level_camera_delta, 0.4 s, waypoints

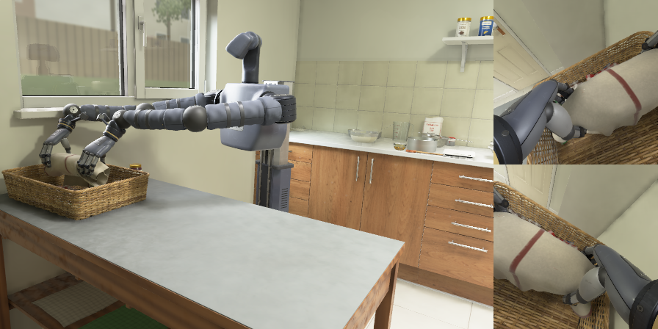R -741 332 1479, 16 98 -6, -52 3 -85, 78, tips 11 1 125, 19 96 124, 4 91 125, -12 87 121, -27 89 109. L -572 332 1375, -20 97 16, 52 -4 85, 60, tips 11 -9 124, 20 -87 125, 4 -81 125, -12 -78 122, -27 -80 109. Base. Camera 463, 1 21 98, 100 -4 0

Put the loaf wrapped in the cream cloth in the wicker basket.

R504518501500499499485t504513501i502488501m501499500r500501500l500500500 L499517505500500501485t505493500i501505500m500500500r500499500l500499500 B500500500
